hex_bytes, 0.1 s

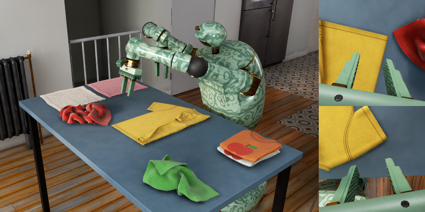R 15 583 1758, 0 100 0, -77 0 64, 45. L -147 579 1497, -20 96 -17, -64 0 76, 40. Base. Camera 1553, 0 40 92, 100 0 0

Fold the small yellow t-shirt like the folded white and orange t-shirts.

80080080080080080096F800800800800800800A248038007F9
